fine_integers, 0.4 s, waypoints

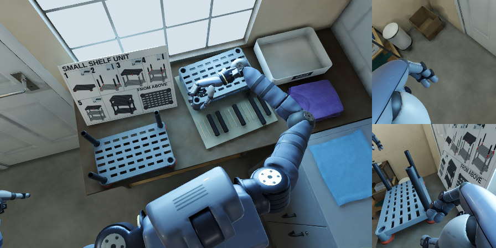R 467 -151 1041, -62 58 -53, 60 79 15, 27, tips 15 26 125, 24 68 125, 6 68 126, -10 40 65, -21 38 58. L 311 539 1137, 7 -24 -97, -25 -95 21, 73, tips 15 -3 124, 24 -90 126, 6 -91 125, -10 -40 67, -21 -39 59. Base. Camera 86 25 1976, 32 -10 -94, -32 -95 0
46670,-15084,104088,-6093,-20858,-5412,2692,1499,2566,12471,2378,6766,12532,630,6751,12558,-1016,3999,6467,-2149,3824,5813,31117,53877,113652,28872,-3484,1496,7257,1533,-300,12432,2407,-9024,12553,584,-9089,12533,-1014,-3965,6683,-2103,-3907,5920,0,0,0

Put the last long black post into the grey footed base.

43282,-27770,102250,-3829,-25727,-3710,2688,1484,2578,12470,2376,6782,12536,627,6747,12561,-1020,4005,6552,-2118,3897,5850,31086,53881,113612,28877,-3477,1492,7246,1531,-317,12432,2404,-9040,12552,586,-9070,12532,-1021,-3969,6660,-2073,-3904,5918,1,-1,3
